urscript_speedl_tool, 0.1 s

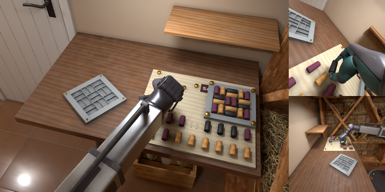R 50 783 667, 0 100 8, -11 -8 99, 20, tips 15 15 122, 15 69 123, 7 31 73, -8 29 66, -17 31 57. Base. Camera 1725, 0 75 66, 100 0 0

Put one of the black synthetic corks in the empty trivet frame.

speedl(in_tool([0.187, 0.141, 0.009, 0.13, 0.03, -0.56]), a=5)
rq_move(241)
set_thumb([0.000, 0.000, 0.000])
set_index([0.000, 0.000, 0.000])
set_middle([0.000, 0.000, 0.000])
set_ring([0.001, -0.002, -0.018])
set_little([0.000, 0.000, 0.000])
set_base([0.000, 0.000, 0.00])
